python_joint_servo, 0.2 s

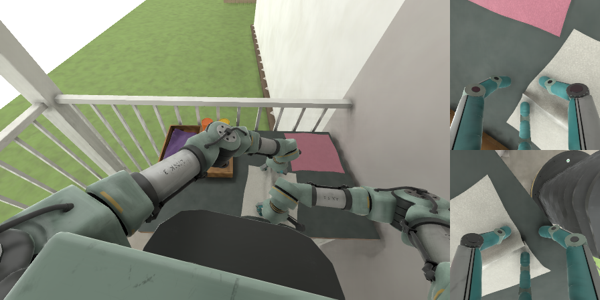R joints 56 32 -99 117 -157 97 122, 325 -116 16, -2 0 -100, -49 87 1, 54, tips 0 -35 147, 31 18 146, -30 18 146. L joints 72 -17 -120 44 -124 63 -61, 575 -119 22, 34 0 -94, -48 -86 -17, 54, tips 0 35 147, 30 -18 147, -30 -18 146. Torso joints 456. Base. Head 12 52. Camera 97 14 707, 61 12 -79, 20 -98 0
right.servo_j([0.973, 0.561, -1.724, 2.041, -2.742, 1.696, 2.123])
right.gripper.move(0.054)
right.move_thumb(0.000, -0.035, 0.147)
right.move_index(0.031, 0.018, 0.146)
right.move_middle(-0.030, 0.018, 0.146)
left.servo_j([1.252, -0.288, -2.098, 0.775, -2.168, 1.092, -1.064])
left.gripper.move(0.054)
left.move_thumb(0.000, 0.035, 0.147)
left.move_index(0.030, -0.018, 0.147)
left.move_middle(-0.030, -0.018, 0.146)
torso.move(0.456)
base.move(0.000, 0.000, 0.000)
head.move(0.201, 0.901)

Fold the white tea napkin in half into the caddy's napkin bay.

right.servo_j([0.974, 0.562, -1.721, 2.036, -2.737, 1.693, 2.119])
right.gripper.move(0.046)
right.move_thumb(0.000, -0.031, 0.147)
right.move_index(0.027, 0.016, 0.146)
right.move_middle(-0.028, 0.016, 0.146)
left.servo_j([1.249, -0.288, -2.099, 0.774, -2.170, 1.090, -1.062])
left.gripper.move(0.037)
left.move_thumb(0.000, 0.026, 0.144)
left.move_index(0.018, -0.011, 0.143)
left.move_middle(-0.019, -0.012, 0.143)
head.move(0.203, 0.901)
